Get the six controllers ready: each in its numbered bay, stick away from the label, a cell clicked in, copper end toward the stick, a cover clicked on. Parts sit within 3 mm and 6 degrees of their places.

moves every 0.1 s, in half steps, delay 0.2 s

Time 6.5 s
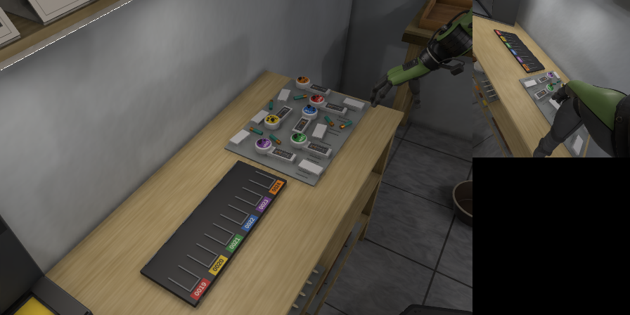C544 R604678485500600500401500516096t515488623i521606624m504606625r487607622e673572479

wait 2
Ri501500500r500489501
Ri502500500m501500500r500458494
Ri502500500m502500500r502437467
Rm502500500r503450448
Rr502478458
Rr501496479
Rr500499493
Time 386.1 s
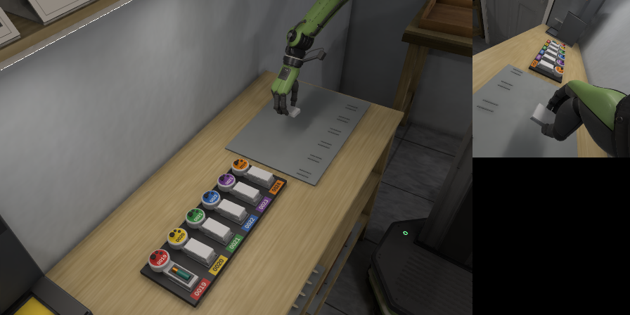C544 R532704519512599500433508426028t516525624i524568625m507568625r490542556e584598531

R501500504 B505500501
B513500499
B522500499
B530500499
B537500500
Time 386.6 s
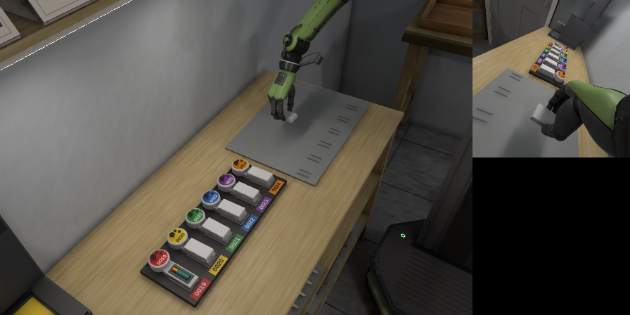C544 R528704511511599500436507424028t516525624i524568625m507568625r490542556e580598526

B544500500
B551500500
B557500499
B561500500
B565500500
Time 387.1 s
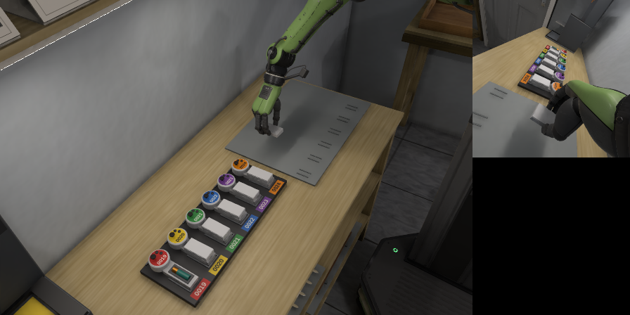C544 R514704492511599500436507424028t516525624i524568625m507568625r490542556e568598509

B568500500
B570500499
B571500500
B571500500
B569500500
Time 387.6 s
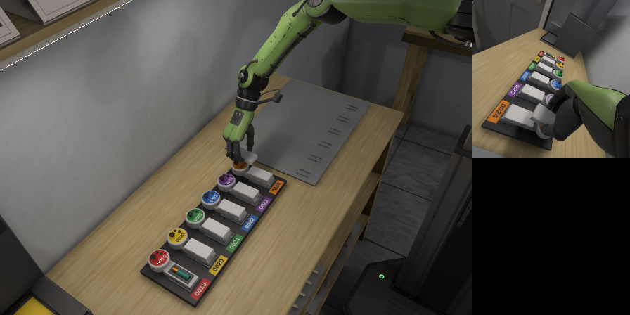C544 R495704466512599500436508424028t516525624i524568625m507568625r490542556e547598480

B568500499
B564500500
B560500500
B556500500
B550500500
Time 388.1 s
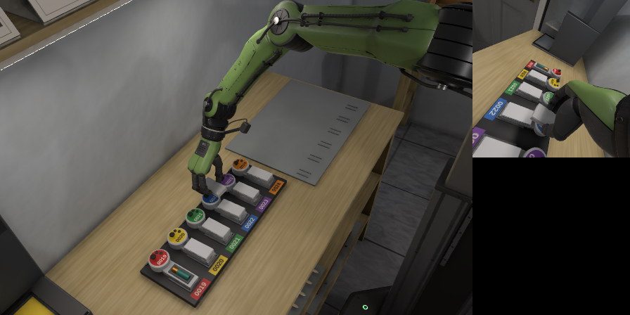C544 R471704433512599500436508424028t516525624i524568625m507568625r490542556e525598450

B543500500
B537500500
B530500499
B521500500
B512500500
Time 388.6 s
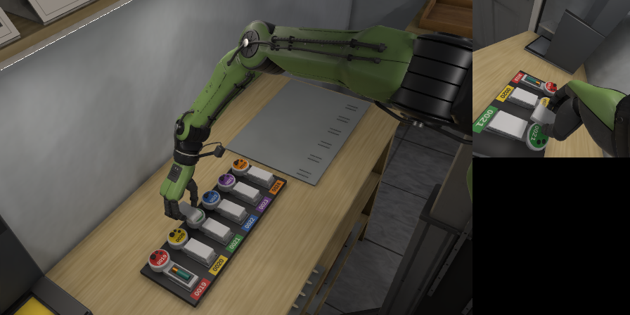C544 R456704414512599500436508424028t516525624i524568625m507568625r490542556e510598429

R503498503 B505500502
B501500512
B499500530
R499498496 B499500547
R497498492 B500500556
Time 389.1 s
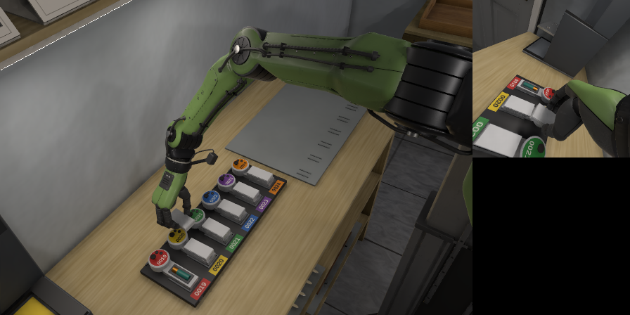C544 R453704409512599500437508423028t516525624i524568625m507568625r490542556e505598423

B500500555
B500500546
B500500528
R502500506
hold
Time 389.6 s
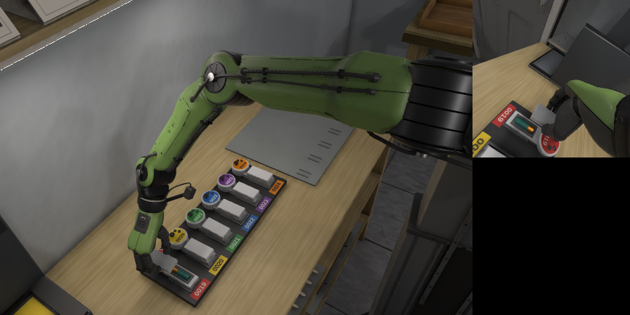C544 R445704377511599503453508412028t516525624i524568625m507568625r490542556e493598403

hold
hold
hold
hold
R500492500e500494500
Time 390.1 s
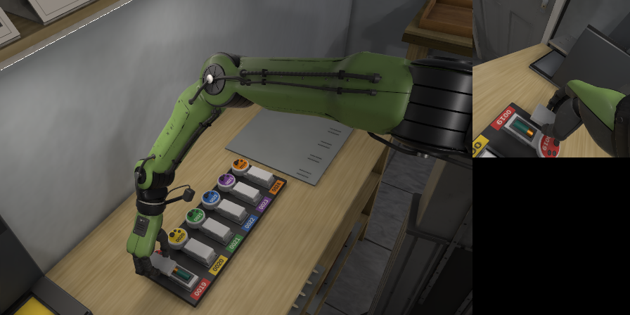C544 R444704377511599503453508412028t516525624i524568625m507568625r490542556e493598401

R500482500e500482500
R502474499e500474500
R502478499e500478500
hold
hold
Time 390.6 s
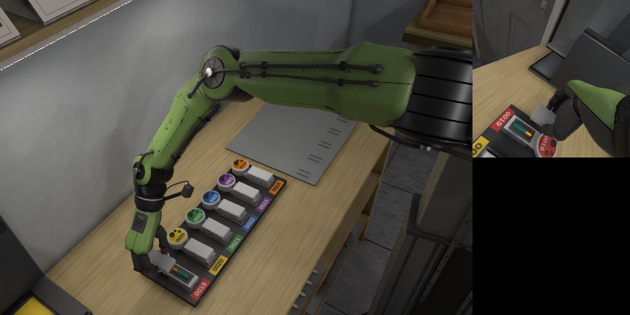C544 R444700377511599503453508412028t516525624i524568625m507568625r490542556e493595401

hold
hold
hold
R509504501499502498500
R520512503
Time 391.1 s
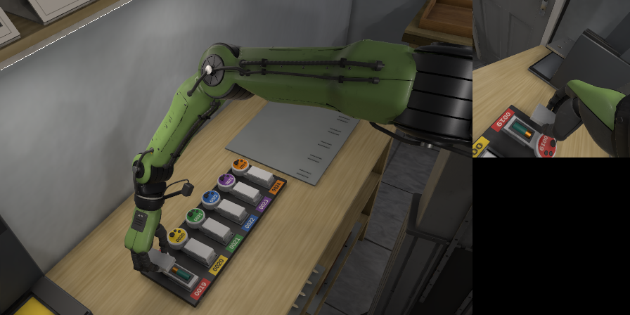C544 R444699377511599503453508412028t516525624i524568625m507568625r490542556e493594402

R536524506497504497500
R546534504497506499500
R540546505498506507500
R529550502499508515500
R515540501501506515500
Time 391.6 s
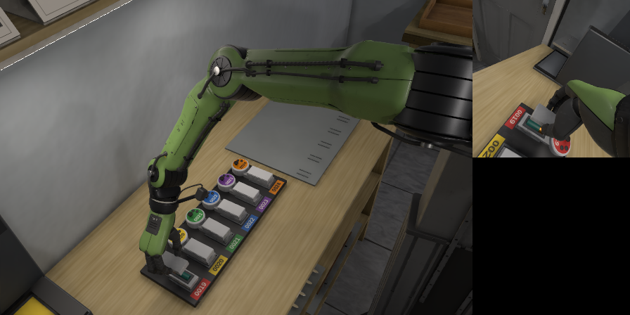C544 R452706378512599501450507414028t516525624i524568625m507568625r490542556e496597405

R504526499500504511500
R499516498500502506500
hold
R500502500
R500500500500500500500
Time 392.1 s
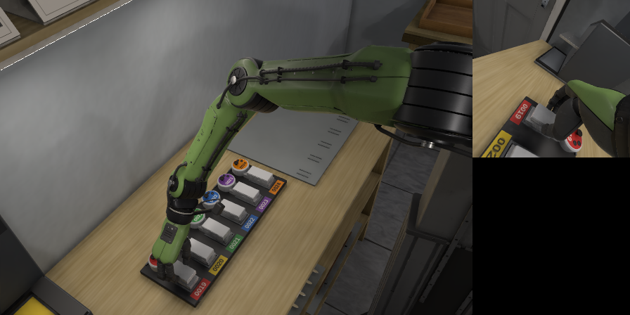C544 R455714378503600500446502416028t516525624i524568625m507568625r490542556e504606408

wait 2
R502504499501500502500
R503508501
R502508499499500504500
R502508499
R504508501
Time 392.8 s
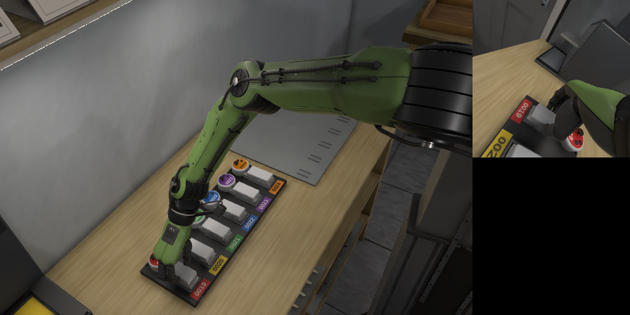C544 R455715378501600501446501416028t516525624i524568625m507568625r490542556e505607408

R509508501
R513508500
R515510501
R515510501
R513508502
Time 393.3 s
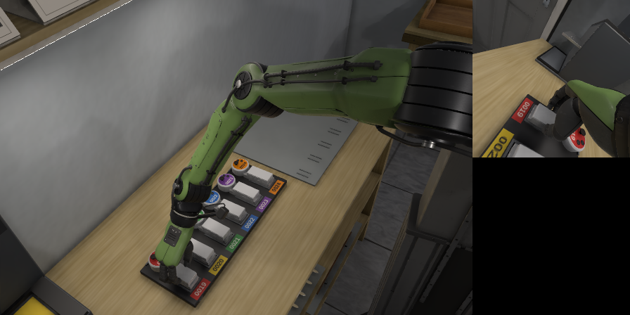C544 R455716378499600501446500416028t515526624i523568625m507568625r490542556e506609408

R507502502
R501498502
R500498500t505537484i498480494m498480492r500501499
hold
hold
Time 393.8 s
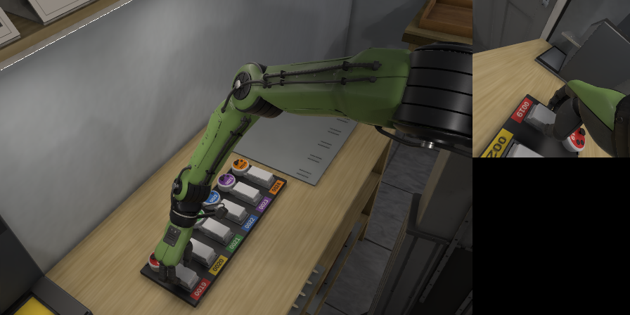C544 R455716378499600500446500416028t515526624i524568625m507568625r490542556e506609408

hold
Rt503529490i498485496m500485495
Rt501510498i499495499m500495499
Rt500499500i500501500m500501500
Rt500498500i500502500m500502500
Rt500497500i500503500m500503500
Rt500497500i500504500m500504500
Rt501489500i500510500m500511500r500498505
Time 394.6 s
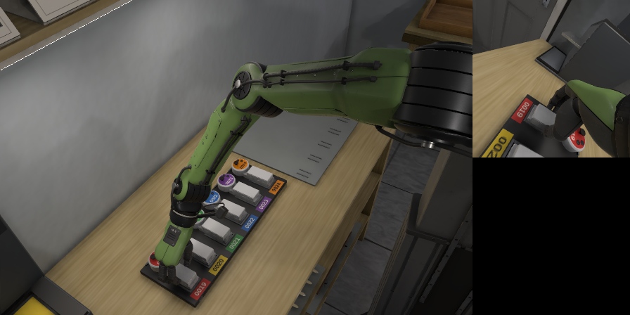C544 R455716378500600500446500416032t514523624i523570626m505571626r490543555e506608408

Rt501491500i500507500m500508500r500497506
R500500500m501504500r500497507
Rt500499500r500499506
R500498500
R498488501501498497500
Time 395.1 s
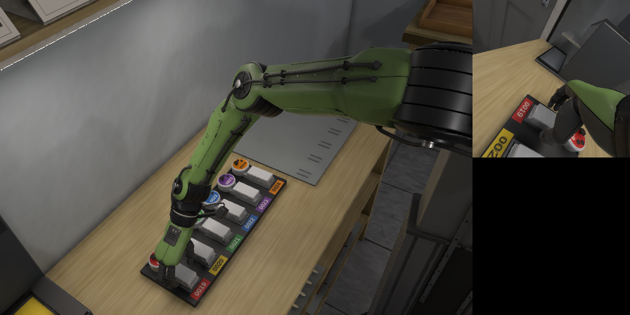C544 R455716378500600500446500416051t515514624i523579626m506580626r490540561e506608408

R496476499504496492500r500500501
R489458498504494488500
R479446495505490483500r500500501
R466442495503490486500
R459444498498492488500
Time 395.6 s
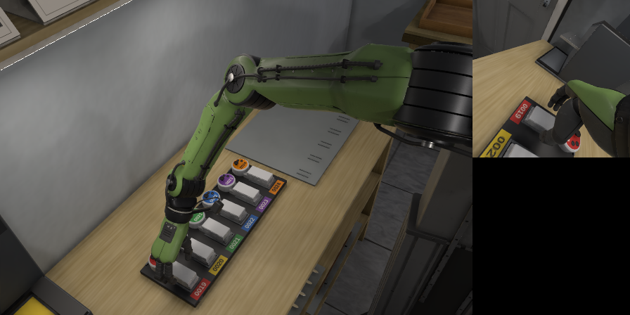C544 R454711378505600502448504414051t515514624i523579626m506580626r490540565e501602407

R463450503495492491500
R473456508495492491500
R484466508495494493500
R491480505497496497500
R496490501
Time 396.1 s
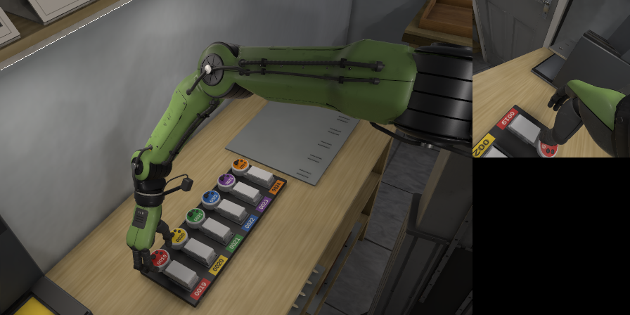C544 R445697378515599502457508410051t515514624i523579626m506580626r490540566e492593401

hold
R500500500
hold
hold
hold
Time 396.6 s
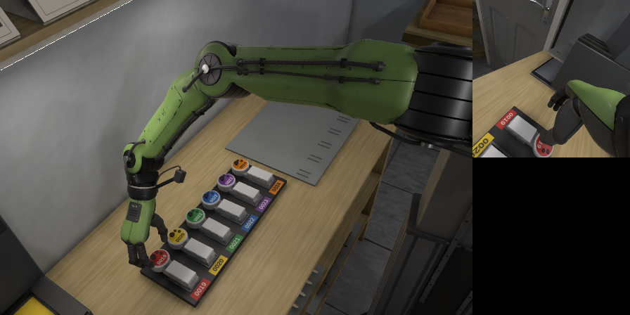C544 R444694379517599501458508409051t515514624i523579626m506580626r490540566e491592400

hold
hold
hold
hold
hold
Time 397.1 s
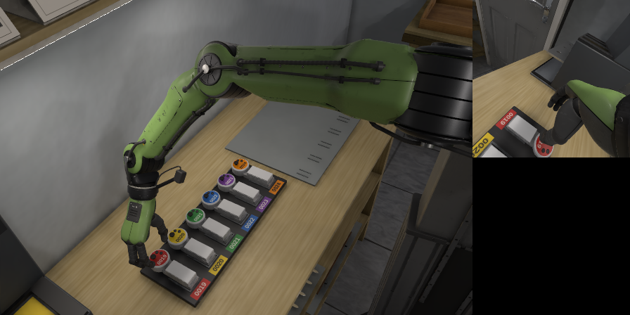C544 R444694379517599501458508409051t515514624i523579626m506580626r490540566e491592400

done
